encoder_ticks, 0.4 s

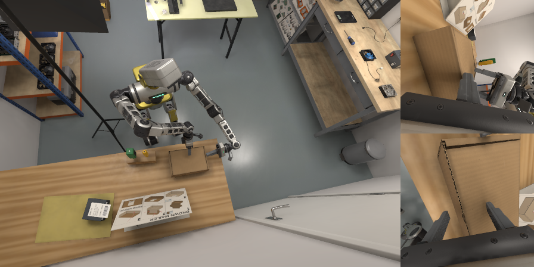R joints 110 -9 -118 87 87 -68 21, 457 77 88, 43 -11 -90, 87 -22 44, 77. L joints 58 26 -36 30 123 -101 -35, 549 187 97, -10 -98 -16, -44 -10 89, 0. Torso joints 358. Base. Camera 742 -143 1377, -26 25 -93, 42 90 13
3305,1940,702,3033,3040,1269,2285,77,2711,2345,1643,2390,3442,895,1651,0,358,0,0,2048

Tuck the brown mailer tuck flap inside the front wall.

3413,2017,744,3125,3103,1195,2340,77,2727,2387,1633,2488,3445,923,1760,0,358,0,0,2048
